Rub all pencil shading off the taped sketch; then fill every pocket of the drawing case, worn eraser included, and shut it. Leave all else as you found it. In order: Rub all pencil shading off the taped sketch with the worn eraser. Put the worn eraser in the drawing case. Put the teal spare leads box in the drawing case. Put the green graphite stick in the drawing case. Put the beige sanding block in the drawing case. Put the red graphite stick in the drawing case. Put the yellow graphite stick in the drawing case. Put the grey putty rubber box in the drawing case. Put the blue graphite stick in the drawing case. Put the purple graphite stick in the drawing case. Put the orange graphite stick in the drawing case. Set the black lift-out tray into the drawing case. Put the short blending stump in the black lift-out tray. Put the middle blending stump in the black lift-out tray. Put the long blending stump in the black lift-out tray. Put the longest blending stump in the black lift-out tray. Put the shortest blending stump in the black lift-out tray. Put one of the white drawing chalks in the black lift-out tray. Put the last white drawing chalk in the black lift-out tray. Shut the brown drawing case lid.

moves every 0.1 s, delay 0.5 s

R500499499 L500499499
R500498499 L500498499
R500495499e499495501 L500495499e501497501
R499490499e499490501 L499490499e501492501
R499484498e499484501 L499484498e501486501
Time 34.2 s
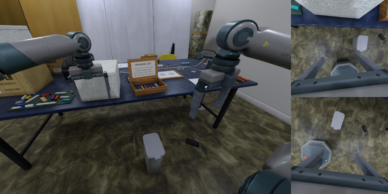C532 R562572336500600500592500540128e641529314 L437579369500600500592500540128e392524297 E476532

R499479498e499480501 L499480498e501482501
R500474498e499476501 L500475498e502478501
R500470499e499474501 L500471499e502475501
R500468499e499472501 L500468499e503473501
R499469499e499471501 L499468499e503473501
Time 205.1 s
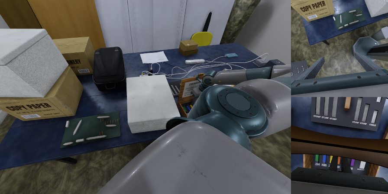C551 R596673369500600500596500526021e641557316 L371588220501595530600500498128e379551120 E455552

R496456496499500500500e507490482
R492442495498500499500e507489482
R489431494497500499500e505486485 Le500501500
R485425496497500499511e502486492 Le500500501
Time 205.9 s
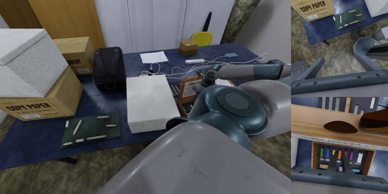C551 R595659368500600500597500526018e643554310 L371588220501595530600500498128e379551120 E455552

R471440530496500499500e480499550
R471457541496500499500
R475481551496500499500
R481506556496500499500
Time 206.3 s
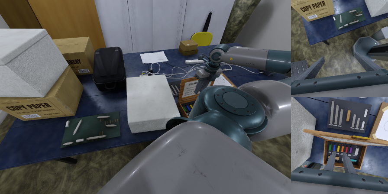C551 R589632368501600496596500527029e644549309 L371588220501595530600500498128e379551120 E455552

R489530557497500499500
R497547554498500499500
R504558549498500499500
R510564544
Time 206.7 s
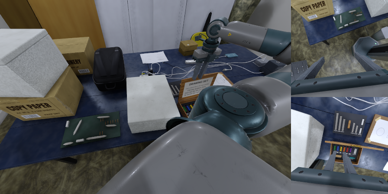C551 R580611378503600492596500527029e638548324 L371588220501595530600500498128e379551120 E455552

R514568538
R516569532
R517567526
R515558519
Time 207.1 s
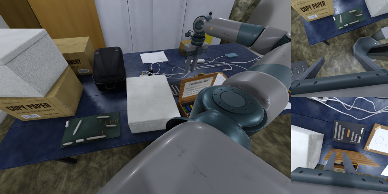C551 R575618397503599486596500527029e628549342 L371588220501595530600500498128e379551119 E455552

R512546511
R508530505
R504515501
hold
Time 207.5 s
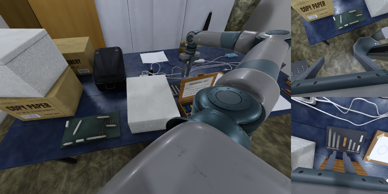C551 R579641412504599484596501527029e619552352 L371588220501595530600500498128e379551119 E455552

hold
hold
hold
hold
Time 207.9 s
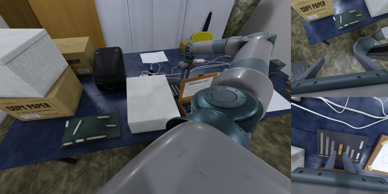C551 R583659417504599485596500527029e613556358 L371588220501595530600500498128e379551119 E455552

hold
R501510497
R502520496
R502526496
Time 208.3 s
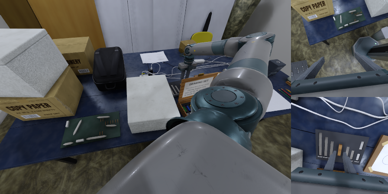C551 R583661417504599485596500527029e613556358 L371588220501595530600500498128e379551119 E455552

R502523497
R501518497
R501515496
R501510497501500501500
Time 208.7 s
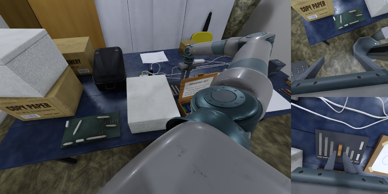C551 R583661417504599486596500527029e613556358 L371588220501595530600500498128e379551119 E455552

R500505498501500501481
hold
R500499499
hold
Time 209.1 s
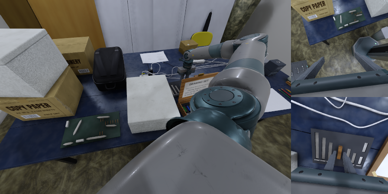C551 R584670416504599485596500527029e611558360 L371588220501595530600500498128e379551119 E455552

R500498499
R500490499500500500494
R500480500
R500465504
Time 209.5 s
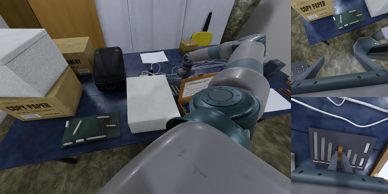C551 R584673415504599486596500527015e610559360 L371588220501595530600500498128e379551119 E455552

R501452509
R502438515
R503429516
R505423514
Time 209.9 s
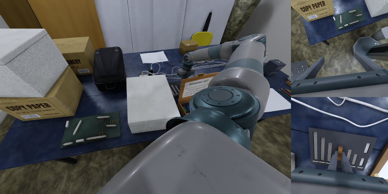C551 R584672415504599486596500527016e611559360 L371588220501595530600500498128e379551119 E455552

R506421509
R508421501e509495491 Le499499501
R510421493e512496489
R511423482e515497486
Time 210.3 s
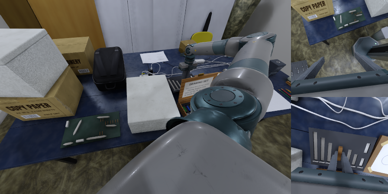C551 R584657418503599486596500527016e614555357 L371588220501595530600500498128e379551119 E455552

R512427472e518496482 Le498502501
R512434459e521497477
R513443448e525493468
R513455437e530482458
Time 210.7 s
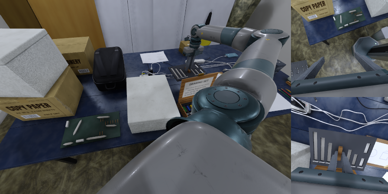C551 R586630422503599486596500527016e617551354 L371588220501595530600500498128e379551119 E455552

R513469429e533468447
R511485423e533456436
R508499422e530458431
R506517424
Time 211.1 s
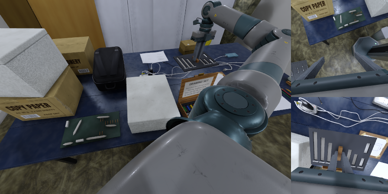C551 R590604414503599487596500527016e623550347 L371588220501595530600500498128e379551119 E455552

R504533429
R502548437
R499558446e511505461
R497566457e508511474
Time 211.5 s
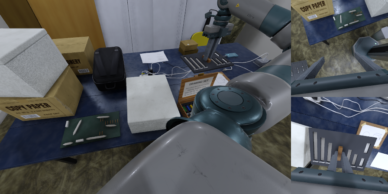C551 R594592391504599487596499527016e635541329 L371588220501595530600500498128e379551119 E455552

R495571467
R494573478
R493572487e499514513
R493565494e497516520
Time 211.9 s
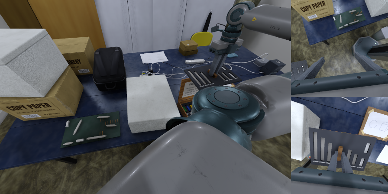C551 R596602367504599487596499527016e643534307 L371588220501595530600500498128e379551120 E455552

R494556499e495516524
R496543501e495512521
R498531501e496508516
R500517499e498506507
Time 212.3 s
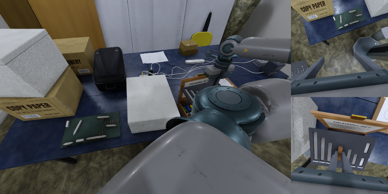C551 R595627354504599486596500527016e645538301 L371588220501595530600500498128e379551120 E455552

R500506499e499502503
hold
hold
hold
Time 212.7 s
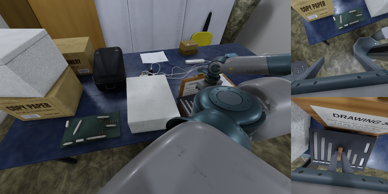C551 R592648353504599486596500527016e643543309 L371588220501595530600500498128e379551120 E455552

hold
hold
R513501503502500502500
R524503507504499504500
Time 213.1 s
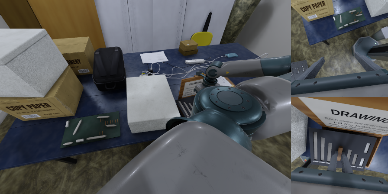C551 R592653353504599486596500527016e643544311 L371588220501595530600500498128e379551120 E455552

R529506508505500505500
R524509507504500504500e506502480
R515512505503500502500e503507490
R507513503
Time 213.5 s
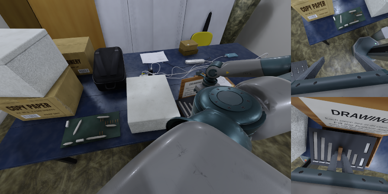C551 R592653353504599486596500527016e643544311 L371588220501595530600500498128e379551120 E455552

R502509501
R500504499
R503500498
R505499497
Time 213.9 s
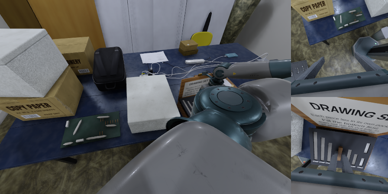C551 R600655355498600490596504527016e645544304 L371588220501595530600500498128e379551120 E455552

R505499497
hold
R502502499499500499500
R501504499498500498500
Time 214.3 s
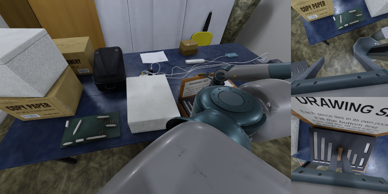C551 R602658356498600492596504528016e645545303 L371588220501595530600500498128e379551120 E455552

R501506499497500497500
R501506499497499496500
R501506499497499496500
R500505499
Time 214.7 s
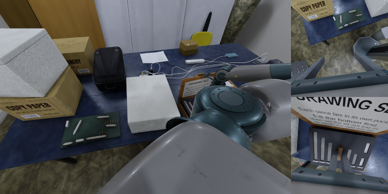C551 R603658355498600492596504528016e645545302 L371588220501595530600500498128e379551120 E455552

R501503499499500498500
hold
R501500499
hold
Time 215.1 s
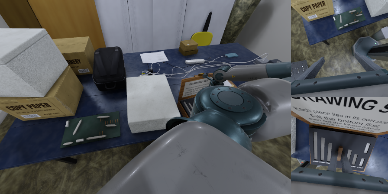C551 R603660355501599489596502527016e644545306 L371588220501595530600500498128e379551120 E455552

hold
R501505499
R501509499
R501513499
